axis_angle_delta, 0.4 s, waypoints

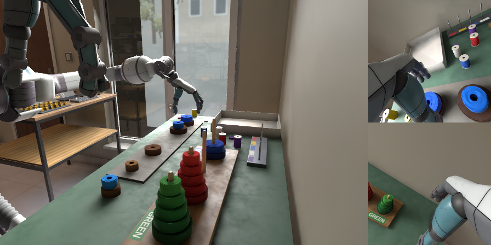R 784 -230 1214, 0 0 -100, 100 0 0, 119, tips 21 -14 152, 30 130 154, 6 130 155. L 663 667 949, 0 -1 -100, -95 -33 0, 97, tips 21 1 153, 30 -117 155, 6 -117 155. Base. Camera 1054 -468 1246, -32 90 -29, 94 33 -1

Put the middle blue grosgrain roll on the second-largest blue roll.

right position: 0.0 0.0 0.0; thumb: 0.0 0.0 0.0
left position: -0.9 2.4 -0.6; rotation: 0.58 0.16 0.80 0.8; gripper: 9.7; thumb: 0.0 -0.1 0.0; index: 0.0 0.0 0.0; middle: 0.0 0.1 0.0
base: 0.0 0.0 0.0
